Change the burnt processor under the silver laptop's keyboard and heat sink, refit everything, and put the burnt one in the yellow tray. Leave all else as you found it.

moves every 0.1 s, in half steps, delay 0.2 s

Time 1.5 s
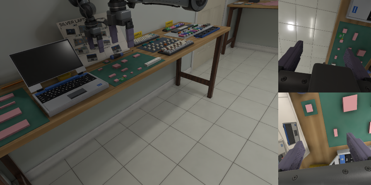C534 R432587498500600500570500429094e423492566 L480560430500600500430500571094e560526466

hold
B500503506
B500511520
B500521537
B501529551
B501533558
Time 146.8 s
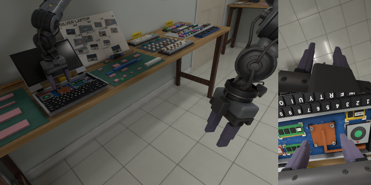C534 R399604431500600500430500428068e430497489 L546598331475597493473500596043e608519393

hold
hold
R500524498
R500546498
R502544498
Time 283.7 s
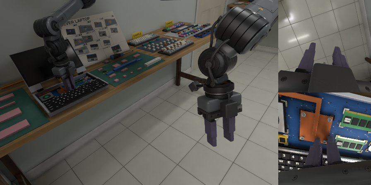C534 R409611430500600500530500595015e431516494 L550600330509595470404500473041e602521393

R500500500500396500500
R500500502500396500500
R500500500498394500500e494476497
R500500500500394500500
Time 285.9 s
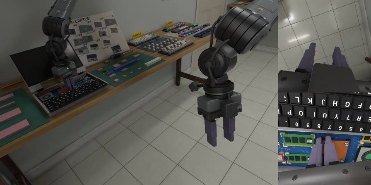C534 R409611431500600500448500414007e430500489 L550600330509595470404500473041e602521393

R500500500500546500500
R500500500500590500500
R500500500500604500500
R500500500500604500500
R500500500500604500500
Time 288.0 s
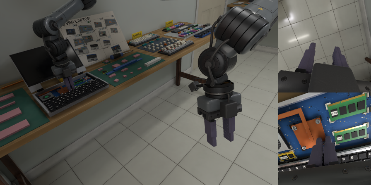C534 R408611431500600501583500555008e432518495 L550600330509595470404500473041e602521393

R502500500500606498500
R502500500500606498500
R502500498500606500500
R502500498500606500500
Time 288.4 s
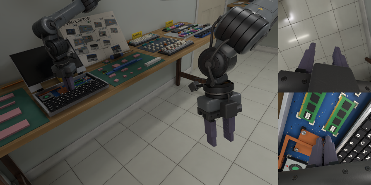C534 R408611431500600500598500478007e433522496 L550600330509595470404500473041e602521393

R502500498500598500510
R502500498500560498507
hold
R500500498498504500500
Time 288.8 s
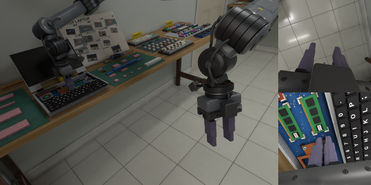C534 R408611431500600500553501415007e434525496 L550600330509595470404500473041e602521393

R500498500500498500500
R500492502500484500500
R500484500500472500500
R498488500500478500500
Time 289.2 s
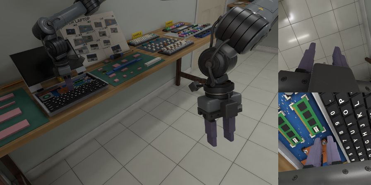C534 R409611431500600500546500411014e434525496 L550600330509595470404500473041e602521393

hold
hold
hold
R500480500500462500510e487474504
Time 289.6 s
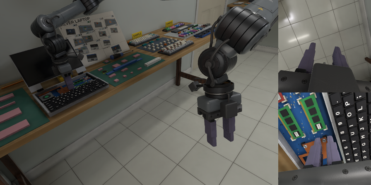C534 R408609430500600500558500419014e433524496 L550600330509595470404500473041e602521393

R502462498500424500526e477450505
R505462489500410500500e481436494
R514476482500408500540e492450485
R523486475500408500540e503470478
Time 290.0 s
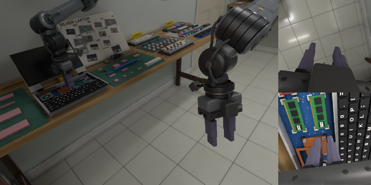C534 R409605430500600500579500439014e431518497 L550600330509595470404500473041e602520393

R530494468500410500540
R533496462500412500531
R531498462500412500534
R531498464500414500500
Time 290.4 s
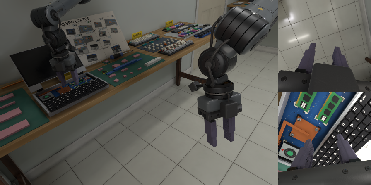C534 R414601425500600500600500505060e431510492 L550600330509595470404500473041e602521393

R526498469500422500500
R517498480500452500500
R505500495500484500500
hold
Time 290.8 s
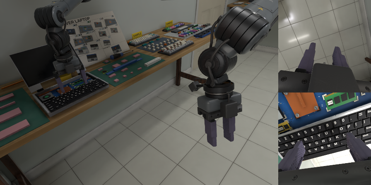C534 R420600417500600500577500564094e436508484 L550600330509595470404500473041e602521393

hold
R502524498500502500500
R504544499500504500500
R504536501
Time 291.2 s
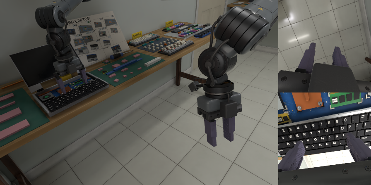C534 R421600416500600500572500570094e436508483 L550600330509595470404500473041e602521393

R500516500
R498506500
R498506502
R493506511
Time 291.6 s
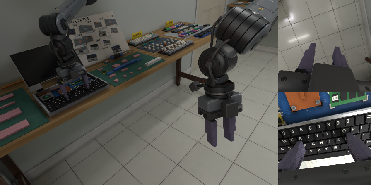C534 R422607416500600500573500568094e438511482 L550600330509595470404500473041e602520393

R483506520500498500500
R481506526
R483506526
R483506524
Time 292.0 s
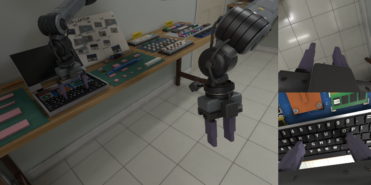C534 R419607417500600500573500569094e437511483 L550600330509595470404500473041e602521393

R483506522500498500500
R488506517
hold
hold
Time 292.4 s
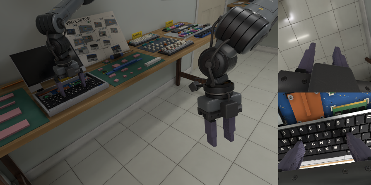C534 R415607422500600500572500569094e434511487 L550600330509595470404500473041e602521393

R495506511
R490506517
R485506522
R483508524
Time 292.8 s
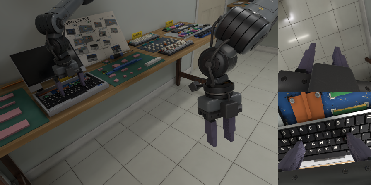C534 R415607423500600500572500570094e433511488 L550600330509595470404500473041e602521393

R479508526
R478508527
R480510528
R481510526
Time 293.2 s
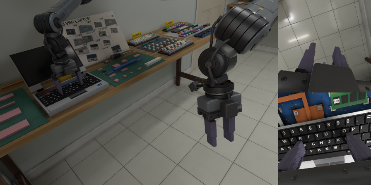C534 R411607427500600500572500570094e431511492 L550600330509595470404500473041e602521393

R481510526
R481508526
R485508522
R488508517
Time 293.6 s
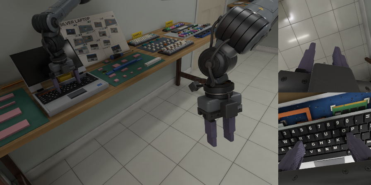C534 R406607432501600499572500570094e429511496 L550600330509595470404500473041e602521393

hold
hold
hold
R495510511
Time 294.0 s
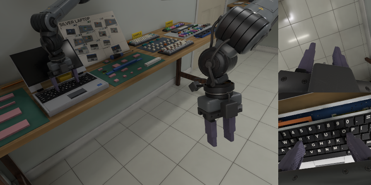C534 R404607434501600499572500570094e427510498 L550600330509595470404500473041e602521393

R492510513
hold
hold
hold
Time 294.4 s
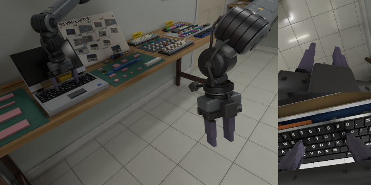C534 R403608435501600499572500570094e427511498 L550600330509595470404500473041e602521393

R502508502
R503512504
R503518504e501502496
R505524505
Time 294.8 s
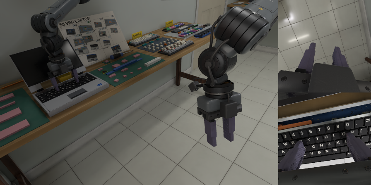C534 R403608435500600500572500570094e427511498 L550600330509595470404500473041e602521393

R507528505
R509532505
R509534507
R509534507
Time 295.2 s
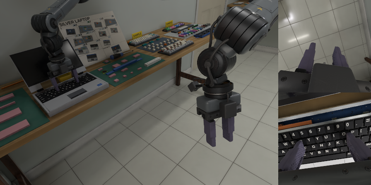C534 R403608435500600500572500570094e427510498 L549600330509595470404500473041e602520393

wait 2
R507526505
R506518503
R504506502
R504492501
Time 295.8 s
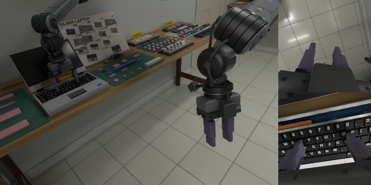C534 R403608435500600500572500570094e427510498 L549600330509595470404500473041e602521393

R506466503500498500500
R513444510500490500491
R542452534500466500500
R577470558500440500482
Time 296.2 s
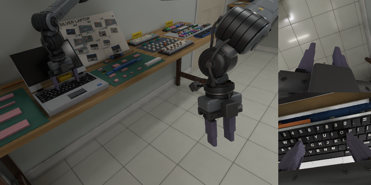C534 R404605436500600500571500570094e426509499 L550600330509595470404500473041e602521393

R594482572500430500500
R598486573500430498475
R596492573500432498500
R595498575500434498469
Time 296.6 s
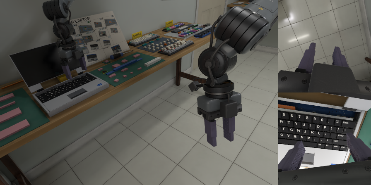C534 R418597447499600500539501592094e420504515 L550600330509595470404500473041e602520393

R595506577502438498500
R593512578502442500491
R591516576500446500500
R591520578500448498493
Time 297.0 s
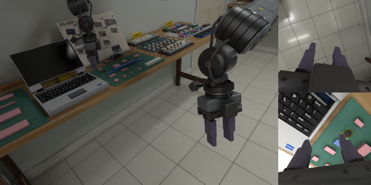C534 R439596464500600500490500599062e418503529 L550600330509595470404500473041e602520393

R591522578500448498500e504510519
R587520576500450498496
R575516564500458500500
R556514549500468500500
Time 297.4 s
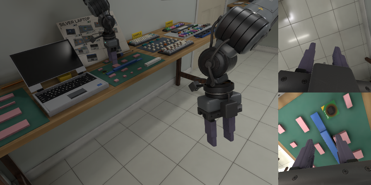C534 R459600482500600500450500587048e418505536 L550600330509595470404500473041e602520393

R533508526500482498500
R509502507
R500500500502500500500
R498500500
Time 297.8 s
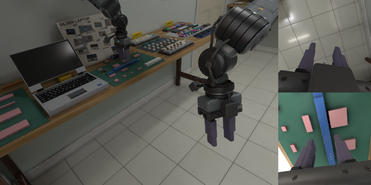C534 R472603493500600499430501572044e418509537 L550600330509595470404500473041e602520393

R500500500500500500500
hold
R500504500500500500486
R498522504
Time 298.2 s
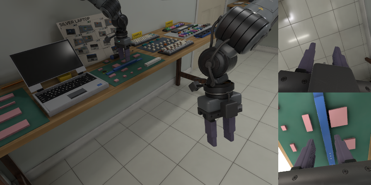C534 R472603493500600500430500572044e418509536 L550600330509595470404500473041e602520393

R495540505500498500485
R495540505
R498532502
R498518500
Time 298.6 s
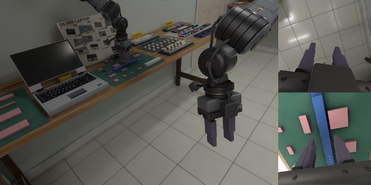C534 R471608493500600500430500571034e419511537 L550600330509595470404500473041e602520393

hold
R500500500
R500500500500500500481
hold
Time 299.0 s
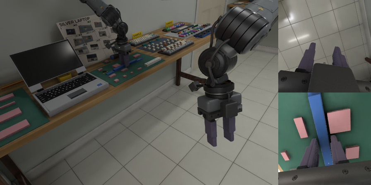C534 R471612494500600500430500571029e419512538 L550600330509595470404500473041e602520393

hold
hold
hold
hold
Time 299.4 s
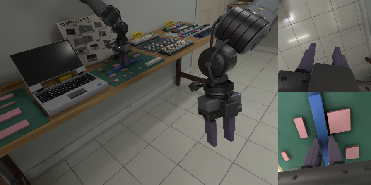C534 R471612494500600500430500571019e419512538 L550600330509595470404500473041e602520393

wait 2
R500474500
R496448498
R468446484
R439458470
R415472457
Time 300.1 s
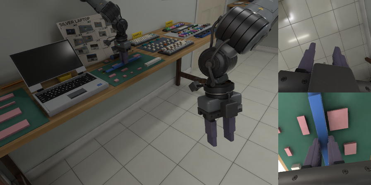C534 R471606493500600500430500571019e419510538 L550600330509595470404500473041e602520393

R402486449e497474508
R398494449500502500500e496478501
R398494447e497486492
R398496445e497490479
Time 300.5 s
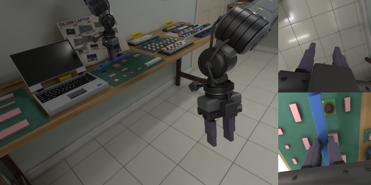C534 R453600485500600500430500571019e418503542 L550600330509595470404500473041e602521393

R401496441
R405496440
R407498438
R410500434
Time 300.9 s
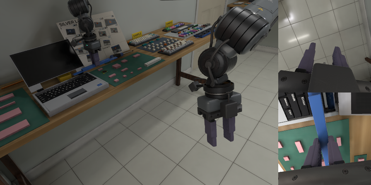C534 R431599472501600500430500572019e417501537 L550600330509595470404500473041e602521393

R412500432
R412502432
R418504435500502502500
R434508447
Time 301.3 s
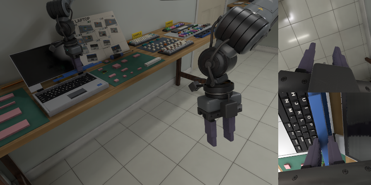C534 R410599457501600500430500571019e418502524 L550600330509595470404500473041e602521393

R452512464
R472510480
R487506492
R496502498
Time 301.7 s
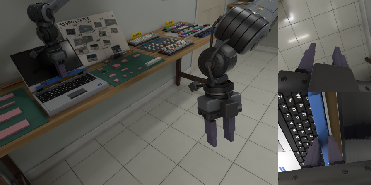C534 R396600445500600500431500572019e422504507 L550600330509595470404500473041e602521393

hold
hold
R500506498
R500514498500498500500
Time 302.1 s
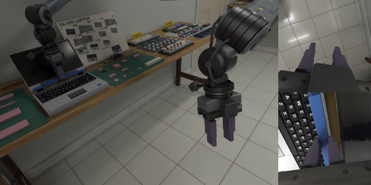C534 R394601444500600500431500572019e423504505 L550600330509595470404500473041e602521393

R500518498
R500520498
R500518500
R500514500
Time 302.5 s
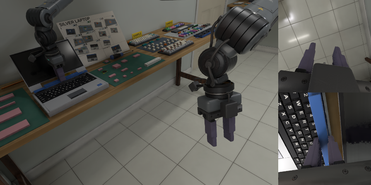C534 R394604443500600500430500571019e424505504 L550600330509595470404500473041e602521393

R498510502
R498506502
R498502502
R498502504
